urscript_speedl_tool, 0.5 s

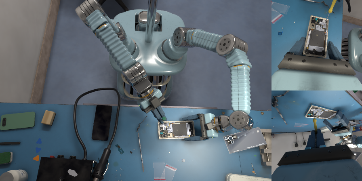R 119 831 174, 51 57 -64, 79 0 62, 8. L 238 907 146, -74 67 -2, -3 0 100, 77. Camera 930, 1 94 34, 100 -1 0

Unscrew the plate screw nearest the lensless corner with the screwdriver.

speedl(in_tool([0.000, -0.001, 0.000, -0.48, -0.02, -0.34]), a=5) # right
rq_move(255) # right
speedl(in_tool([0.000, 0.000, 0.000, 0.00, 0.00, 0.00]), a=5) # left
rq_move(72) # left
